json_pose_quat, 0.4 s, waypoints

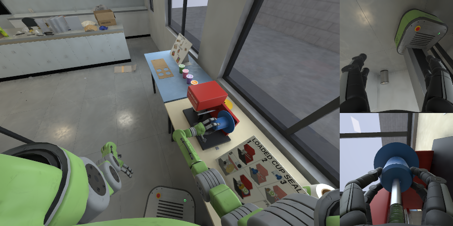R 555 -227 950, 45 -89 0, 0 0 -100, 57, tips 19 -36 146, 18 37 146, -18 37 146, -18 -36 146. L 213 399 620, -49 -29 -82, 26 -95 18, 126, tips 18 74 147, 18 -74 147, -18 -74 147, -18 74 147. Base. Camera 108 12 1595, 61 9 -78, 14 -99 0
{"right": {"position": [0.555, -0.227, 0.950], "rotation": [0.164, -0.163, 0.687, -0.689], "gripper": 0.057, "thumb": [0.019, -0.036, 0.146], "index": [0.018, 0.037, 0.146], "middle": [-0.018, 0.037, 0.146], "ring": [-0.018, -0.036, 0.146]}, "left": {"position": [0.213, 0.399, 0.620], "rotation": [0.123, 0.948, 0.103, -0.274], "gripper": 0.126, "thumb": [0.018, 0.074, 0.147], "index": [0.018, -0.074, 0.147], "middle": [-0.018, -0.074, 0.147], "ring": [-0.018, 0.074, 0.147]}, "base": [0.000, 0.000, 0.000]}

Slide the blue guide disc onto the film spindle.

{"right": {"position": [0.558, -0.232, 0.952], "rotation": [0.165, -0.163, 0.686, -0.690], "gripper": 0.042, "thumb": [0.018, 0.000, 0.133], "index": [0.021, -0.015, 0.122], "middle": [-0.015, -0.015, 0.121], "ring": [-0.015, 0.016, 0.122]}}
